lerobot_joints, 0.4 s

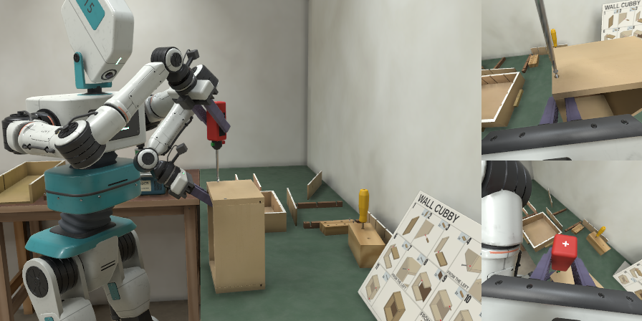R joints 88 17 -53 97 -87 81 0, 440 95 409, 11 70 -71, 99 -17 0, 42. L joints 114 -9 -126 112 -104 95 156, 448 95 173, 64 51 -57, 63 -78 0, 15. Torso joints 388. Base. Camera 1162 -1036 577, -49 85 -20, 87 50 -2
{"right_j1.pos": 88.1, "right_j2.pos": 17.3, "right_j3.pos": -53.3, "right_j4.pos": 97.0, "right_j5.pos": -86.6, "right_j6.pos": 81.2, "right_j7.pos": -0.2, "right_grip.pos": 32, "left_j1.pos": 114.3, "left_j2.pos": -8.7, "left_j3.pos": -125.8, "left_j4.pos": 111.9, "left_j5.pos": -104.3, "left_j6.pos": 95.1, "left_j7.pos": 156.2, "left_grip.pos": 11, "t1.pos": 387.5, "forward.pos": 0.0, "left.pos": 0.0, "turn_left.pos": 0.0}

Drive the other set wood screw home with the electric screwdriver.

{"right_j1.pos": 86.5, "right_j2.pos": 17.6, "right_j3.pos": -54.2, "right_j4.pos": 97.8, "right_j5.pos": -88.0, "right_j6.pos": 79.8, "right_j7.pos": -0.1, "right_grip.pos": 1, "left_j1.pos": 114.3, "left_j2.pos": -8.7, "left_j3.pos": -125.9, "left_j4.pos": 111.7, "left_j5.pos": -104.4, "left_j6.pos": 95.0, "left_j7.pos": 156.2, "left_grip.pos": 0, "t1.pos": 386.7, "forward.pos": 0.0, "left.pos": 0.0, "turn_left.pos": 0.0}
